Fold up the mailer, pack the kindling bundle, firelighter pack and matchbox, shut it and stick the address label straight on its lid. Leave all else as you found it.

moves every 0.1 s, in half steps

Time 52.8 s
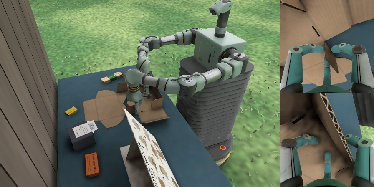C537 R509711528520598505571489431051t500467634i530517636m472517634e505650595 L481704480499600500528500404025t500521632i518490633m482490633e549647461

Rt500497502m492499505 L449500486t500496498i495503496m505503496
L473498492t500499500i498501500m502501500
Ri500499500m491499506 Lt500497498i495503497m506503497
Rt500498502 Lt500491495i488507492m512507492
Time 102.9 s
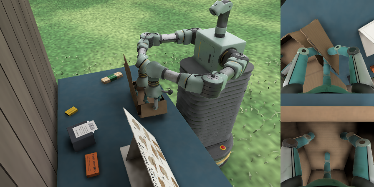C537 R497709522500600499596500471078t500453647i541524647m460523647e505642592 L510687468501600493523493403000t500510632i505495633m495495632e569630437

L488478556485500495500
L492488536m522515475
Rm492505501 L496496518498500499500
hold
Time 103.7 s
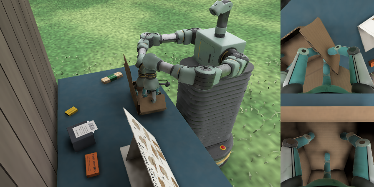C537 R497709522500600500596500471078t500453647i540524646m459524646e505642591 L508684474503599486523486404001t500510632i505494633m495494633e564626443

L502498490520500505500t500500499i501502497m499502497
L504496486524500505500t500504501i507499500m493499500
L506492478526500505500t500506501i509498500m491498500
Rt500500499 L507488470528500506500t500507501i508497500m491497501
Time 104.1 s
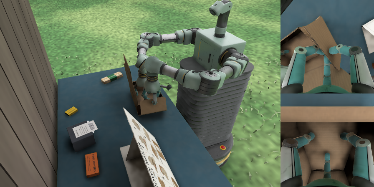C537 R497709522500600500596500471078t500453647i540524646m459524646e505641591 L509683472500600500523500403012t500515633i511493633m488493632e568629438

L509486460532500508500t500507500i507497500m493497500
Rm492504502 L514484451533500509500t500507500i505497500m495497500
Ri505501502 L514484445535500510500t500506500i506497500m495497500
Rt500500501 L515486439535500510500t500503500
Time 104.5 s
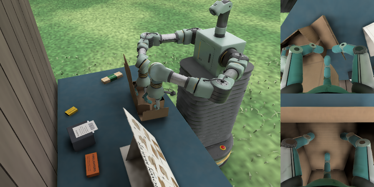C537 R497709522500600500596500471078t500453646i540524646m459524646e505641591 L511680463495598521522522405027t500523633i518490632m482490632e578633429

L516496431534500507500t500504500i506496500m494497500
L520508419530500507500i504497500
Ri506501501 L521526411526500505500t500505500i505497500m495497500
L522546409523500506500t500504500i504498500m496497500
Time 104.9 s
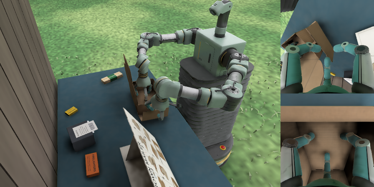C537 R497709522500600500596500471078t500453647i540524647m459523647e505641591 L514683449491592539521540411038t500527633i523486632m477487632e588639423

L520566419520500505500t500505500i505497500m496497500
L515576439516500503500m497498500
L508572468512500503500i502499500
L500562500508500502500
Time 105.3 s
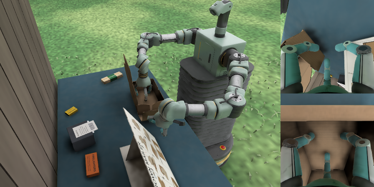C537 R497709522500600500596500471078t500453647i541523647m460523647e505641591 L517696439489587548520550416046t500531633i527484633m473485633e593647420

L493552530505500502500t500503503i503498504m496498504
Rm491505502 L488550556508500502500
L485542572512500503500t500504504i505497506m495497506
L481520579516500503500t500504504
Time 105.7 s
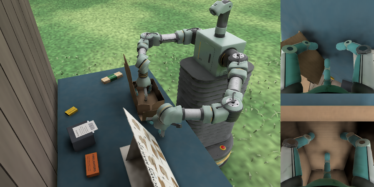C537 R497709522500600500596500471078t500453647i541524647m460524647e505641591 L514704449488584554519555419055t500535636i531482638m469482638e592654421

L483494576518500504500t500504504i504498505m496498505
Rm490505501 L484470569520500505500t500505505
Ri506501501 L486450564515500505500t500504505i504498505m496498505
L484432563i503497505
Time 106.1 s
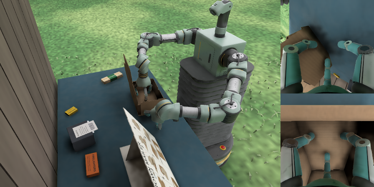C537 R497709522500600500596500471078t500453647i541523647m460523646e505641591 L512698460485577562518564425063t500540643i535481642m465481642e591656422

Rt500499499 L483422571502500501500i504496505m497496504
L483418576495500498500m498497503
Ri506502501 L482428578488500497500t500501501
L482450578486500496500i501497501m501501500
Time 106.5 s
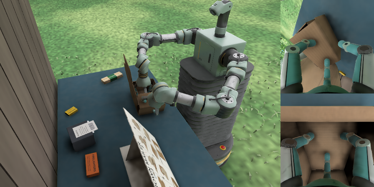C537 R497709522500600500596500471079t500452646i540524646m459524646e505641591 L508685474486580559518561423069t500541644i538479646m462478646e585651424

Rt500501501 L483478576486500498500i500498500m501501499
L484506569486500498500
Ri507501501 L486526560480500495500t500502502i502498501m499499501
L489542548470500493500i501501501
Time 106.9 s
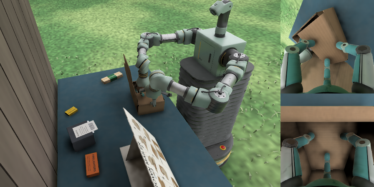C537 R497709522500600500596500471078t500453647i540523646m459523646e505641591 L506685485488586549520551416068t500539644i538476646m463478645e578647429

L491552533461500489500t500511505
L493540519458500490500t500505502
Ri508501501 L498536510456500491500t500501501i499502500
Rt500499499 L499540506454500490500t500499499
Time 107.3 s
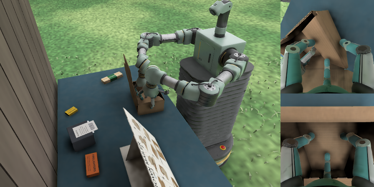C537 R497709522500600500596500471078t500453647i540524646m459524646e505641591 L505694488494597525522526406073t500546647i539478647m462478646e569643436

L500550500458500490500t500498499
Rm490504502 L502558492467500491500
L505558480476500495500i499501500
L509548467484500497500
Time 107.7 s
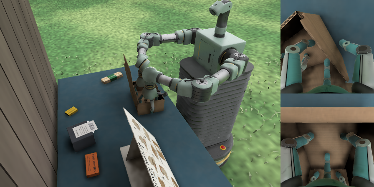C537 R497709522500600500596500471079t500452646i540524646m459524646e505641591 L505704485499600506523506403072t500544646i538477647m462477646e563641441

L511532461489500499500
L511516461492500498500i499502499m500501500
Ri509501501 L507514470492500498500
L504524482
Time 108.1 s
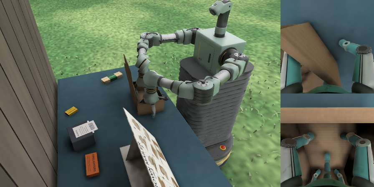C537 R497709522500600500596500471080t500452646i541524646m458524646e505642591 L507707480500600501523501403074t500544646i538475646m462475646e565642440

L502528490i500505500m500504500
Rt500501501 L502522495i500506500m500505500
L503516493i499507501m500506501
Ri505501502m492504502 Lm500506501
Ri503500502 L502516492i500508501m500506501
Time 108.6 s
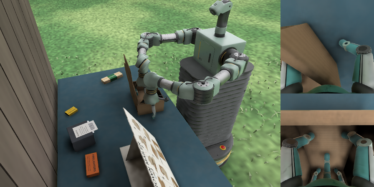C537 R497709522500600500596499471082t500453647i545525647m457524647e505642591 L507709480499600501523501403073t500544646i538475646m462475646e565643439

Rt500503500i497499501m501500501 Li500508501m500507501
R502518501t500503499
R502496501t500500499i498499500m501500500 Li500509501m499508501
R503478497501500503500t500497500i498500500m500501500
R506470487496500500500t500495501 Li499509501
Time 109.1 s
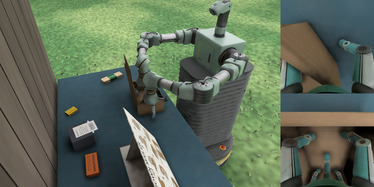C537 R497708522500600501596500471080t500454646i543524647m457524647e505641591 L506709480499600501523501403072t500544646i539478646m463478646e565643439

R510468469481500498500t500493501i502502500m497502500 Lm498507501
R517476444464500492500t500495500
R519480425450500488500 Lm498505501
R521482415443500485500 Li499504501m498504501
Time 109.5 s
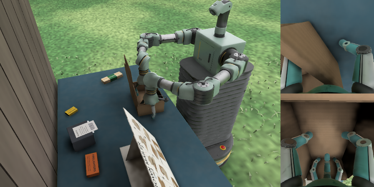C537 R499703513504598482596491472088t500448647i545526647m455526647e505644593 L507709479499600501523501403070t500544646i538481646m462481646e565643439

R515482428450500488500 Lm498502501
R511488457468500492500 Li499502502
Lm498501501
Li500501502
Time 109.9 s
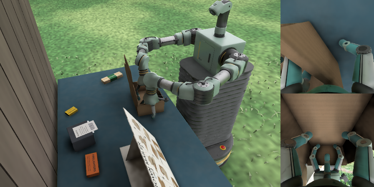C537 R502701503510591461595479476088t500448647i545526647m455526647e505652596 L507709479499600501523501403070t500544646i537481646m462481647e565643439

Li500501501m498500500
R500500500 Li500500501
Li501500501m499500500
Li501500501m499500501
R501500498 Li501499501m499499501
hold
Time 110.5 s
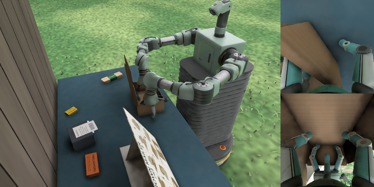C537 R502701503510591460595479476088t500448647i545526647m455526647e505652596 L507709479500600501523501403071t500544646i538480646m462479646e565643439

hold
Li501499502
Lm499499501
Li501498502
R502500496
R505510480
R507522461 Li501498502m498499501
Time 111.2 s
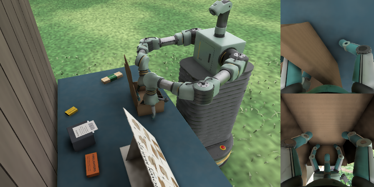C537 R502701502510591460595479476088t500448647i545526647m455526647e505653595 L507709479500600501523501403071t500544646i538479646m462479646e565643439

R508526459
R510526465502500501500 Lt500502500i503498501m496499501
R508522477 L502512505i503498501
R505522489m497502499 L503504503i504498501
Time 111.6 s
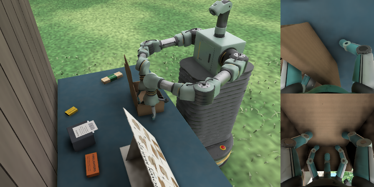C537 R503706496510591460595479475087t500448647i545526647m457525647e506655590 L507709478500600503523503403073t500545646i538477646m462477646e566644438

R502522495i501500500m496502499 L500474504m495500501
L498438504i504499501
Rm496502499 L497400501
Ri503498501m498501500 L500386500i500501500m500501500
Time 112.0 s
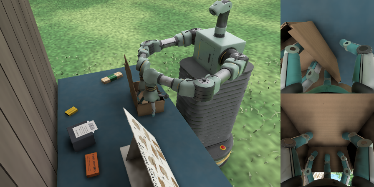C537 R502706496509591460595480475087t500449646i543528646m455526646e506655589 L507700478500600501523501403079t500546646i542476648m458477647e565638439

Rt500498501m498501500 L503404499i498501499m502501499
Ri504497501 L502430496
Rt500497501 L504456486i498501499
Ri505497501m497501500 L506472478m501500500
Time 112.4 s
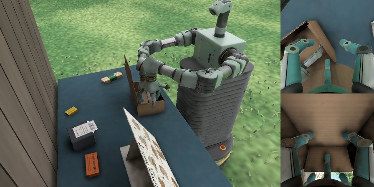C537 R502706496509591460595480475087t500449646i543528646m455526646e506655589 L507686478500600500523500403076t500546646i540477647m460478646e566628440

L506486478
Rt500496501i506496501
hold
hold
hold
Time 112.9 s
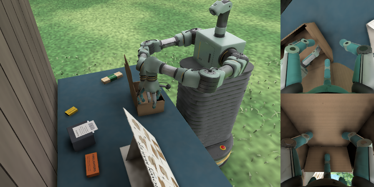C537 R502706496509591461595480475087t500448647i544527647m456526647e506655589 L508684475500600500523500403075t500546646i539477647m460477647e568627439

Ri507496501m496502500
Ri507496500 L501500498
Rt500496500
Ri508496500 L502500496
hold
Rt500496501m495502500 L501498498
Ri509496501
Rt500495501
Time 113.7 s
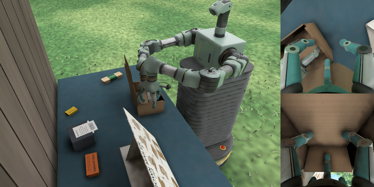C537 R502706496508591460595480474087t500448647i544526646m455526647e506655589 L508684475500600500523500403075t500546646i539477647m460477647e568627439

L500506500
R503516497 L499518497
R503510497i510496501m495503500 L499524497
R502500495 L501518498
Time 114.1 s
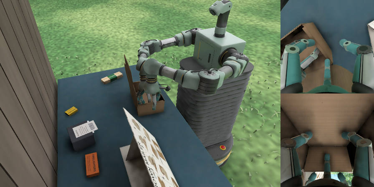C537 R503706496509591461595480475087t500447647i545526647m456525647e506655589 L507687474500600500523500403075t500546646i539477646m460477646e568629438

R504494491i510497500m494503500 L503510499
R506492483 L503512499
R508494482t500502499i497498499m500500499 L503522499
R507496485t500511499i483495498m511494498 L504534500m500498501
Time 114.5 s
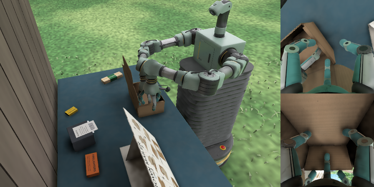C537 R503705493510591461595479475089t500445647i549523647m458523647e507654586 L507688474500600501523501403074t500546646i538480644m460478646e568630438

R505496494499500502500t500521497i470489495m523487495 L504540500i501497502
Rt500501500i500504500m495504500 Li502496503
Ri509507501 L502532496i503495505
Li505495506
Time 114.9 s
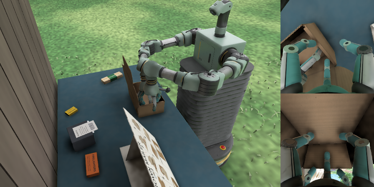C537 R504705493509591460595480475078t500450647i541523647m462522646e507654586 L508689475501600502523502403073t500546646i537480643m460477647e568631438

Li505494506
Rm491505500 Li506493506
R499504497500498500500m491505500 L502518495494498504500t500502500i508491506m498500499
R495516496500492500500m490505500 L503490493494492504500i509490506
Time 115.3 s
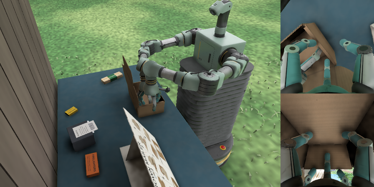C537 R503705493509591460595480476086t500448647i545526647m459525647e507654586 L508688474502600502523502403074t500547646i537481645m460477647e568631438

R494522495500490500500m490505500 L503474493494490504500i510489506
Rm491504500 L503476497i511488504
L506482487i500500499
R503514499501498498500t500497501m495501500 L512492468498498504500i496505497
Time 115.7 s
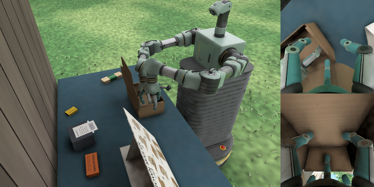C537 R502706493510591461596480479089t500450646i543529646m452528647e507655585 L508685472501600500527500404083t500548646i545471649m459477646e569628438

Ri503497501m496501500 L514496456i495506497
Rt500496501i503496501m497501500 L511498467
Ri504496501 L503514488i499501499
R503512499t500495500i504495500m498500499 L498540505
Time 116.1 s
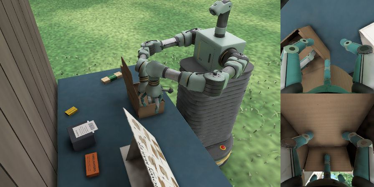C537 R502706493510591461596480479089t500450647i543528646m452527647e507655585 L510686467500600500528500404079t500548646i541476647m459477646e572628435

R504508495m499500499 L497552512
R507496485i505495500m499500499 L498538508
R507494484t500495501i505496501m499500500 L499516506m500497501
R505506489t500497501i503497501 Le493500506
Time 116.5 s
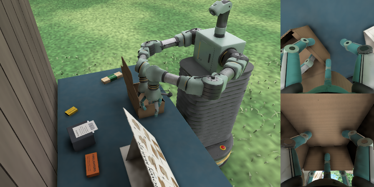C537 R502705491511591461596479480089t500445647i548524647m458524646e507654584 L509692468499600500528501404076t500548646i542479646m459481646e572633434

R505516498t500501500 L502490505m499494501
R504522500t500503500m493503500 L504466500i499496500m498493501
R504524500t500504500i499500501m493504500 L503450499i500496500m499492501
Rt500503500m493503500 L503456499m499493501
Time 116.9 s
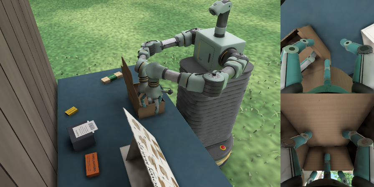C537 R502706492512591461596479480090t500446647i547526646m456525647e508655584 L509687468499600500528500404080t500548646i541476646m458475647e572629435

Rt500503500m493503500 L498474508i501500500m500498500
Rt500503500i500499501m494503499 L493490525m501502499
L489494533
L494498523
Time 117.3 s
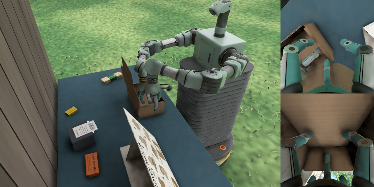C537 R502706492512591461596480481090t500447646i546527646m455526647e508654584 L508685472500600500528500404079t500548646i541476646m459476646e570627437

Ri500498501
R506520496500502500500
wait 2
Ri500497502m495502500
hold
L503500493500496500500
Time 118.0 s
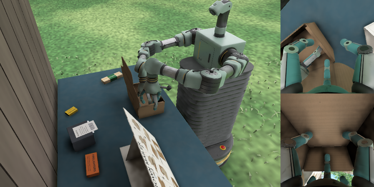C537 R502706492511591461596480481089t500448646i546527646m454527647e508654584 L508685472500600500528500404079t500548646i541476646m459476646e569627437

L504500486500494500500
L504506486500494500500
Ri500497501m496501500 L503512493
L502522496
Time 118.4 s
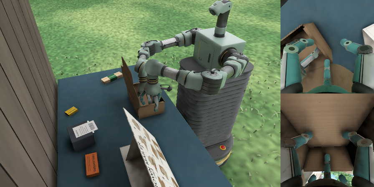C537 R502706492512592461596480480089t500448646i545527647m454527647e508654584 L509686471500600500531500405079t500548646i541476646m459476646e570628436

Ri500496501 L501526498
L501530498
L503536497
L502536496m499500501
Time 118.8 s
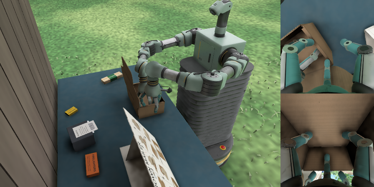C537 R502706492511592462596480480089t500448646i545526646m454525647e508654583 L508688471499600501531501405079t500548646i542476645m459476645e570630436

R504520495 L502534495i499500502
Ri501497502
Rm497503500 Li499500503
Lm499499502
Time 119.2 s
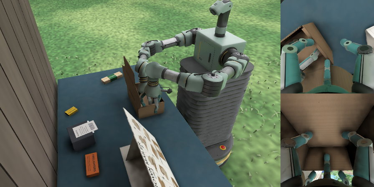C537 R502706492511592462596480480088t500448646i545526647m454525647e508654583 L508688471499600502531503405079t500548646i542477645m459477645e571631435

R503518497t500499501i503499502m495504500 Li499499504
R499504502498498499500m495504499 Lm499499503
R493482510500494500500i504499501m495505499
R491446509511494505500t500498500
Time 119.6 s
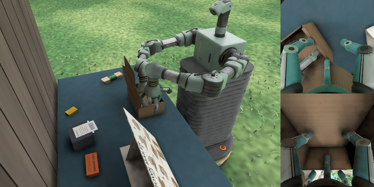C537 R502705493512592463596480482093t500447647i547525648m451529646e508654583 L508688471499600503531503405079t500548646i542476646m460476646e571631435

R494408504523498508500i503501500m498502500
R502404496526500510500i500502499m502498500 Li498500503m497500502
R506424492523500508500 Lm496500502
R507456485515500505500m503498500
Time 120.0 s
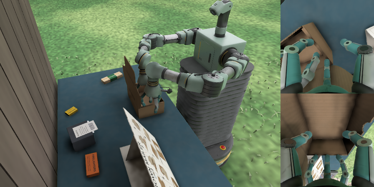C537 R502689493507597477597488480094t500446647i547526647m451528646e509638576 L508688471499600503530503405079t500548646i541475647m460475647e571631435

R506476478m502499500 Li498501502
R505492480
R503500488 Lm496501501
R500512496 Li498501502
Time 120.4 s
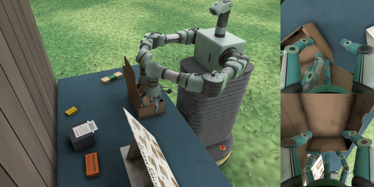C537 R503688490507598479597489480093t500446647i548526647m453527646e512635571 L508688471499600503530503405079t500548646i541476647m460476647e571631435

R501524498
R500532500 Lm496501500
R500532500
R499524502 Lm495501500
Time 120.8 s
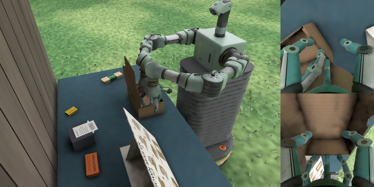C537 R503692490507597478597489480094t500446647i548526647m451529646e511638571 L508688471499600503530503405079t500548646i541476647m459476647e571631435

R499518502
Rm503498502 Li499501502m496500501
Rm505497502
Rm505496502
R500510500t500496499i503502499m502497502 L502532496t500501500i501499501m495498501
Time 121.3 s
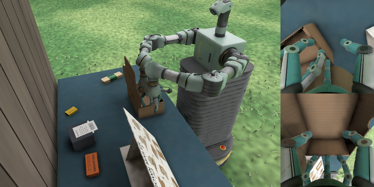C537 R503692490507597476597488480095t500446647i548526647m450530646e511639572 L509688471500600503530503405078t500548646i541477647m458477646e570631436

R500488504t500496500 L501510498i502498501
R498464508i502502500 L502486501
R499454513t500499500m502498502 L505472502t500501500i503498501m494498501
R499456522m501500500 L515464507i502499501m495498501
